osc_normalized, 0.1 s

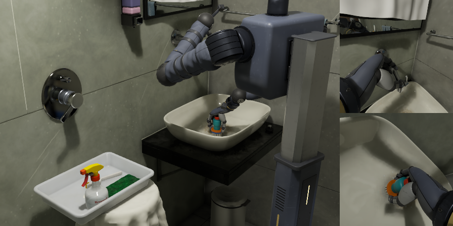R 473 -131 775, 0 0 -100, 96 28 0, 50, tips 15 13 124, 21 78 126, 4 78 125, -13 70 122, -28 73 109. L 572 -134 1218, 21 -64 -74, -97 -3 -26, 20, tips 15 -23 124, 15 -72 126, 6 -43 74, -10 -40 66, -21 -39 59. Base. Camera -911 1148 1622, 75 -54 -38, -58 -81 0

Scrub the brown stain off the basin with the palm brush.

[-0.032, -0.080, 0.000, 0.000, 0.000, 0.000, 0.27, 0.000, 0.000, 0.000, 0.000, 0.000, 0.000, 0.000, 0.000, 0.000, 0.000, 0.000, 0.000, 0.000, 0.000, 0.000, 0.002, -0.005, -0.007, 0.000, 0.000, 0.000, 0.60, 0.000, 0.000, 0.000, 0.000, 0.000, 0.000, 0.000, 0.000, 0.000, 0.000, 0.000, 0.000, 0.000, 0.000, 0.000, 0.000, 0.000, 0.000]
